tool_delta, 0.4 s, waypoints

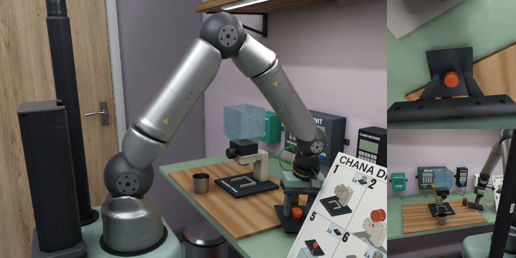R 284 460 840, -7 98 16, -100 -7 -3, 51. Camera 505, -1 24 97, 100 3 0

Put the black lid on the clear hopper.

R500500499500500500473
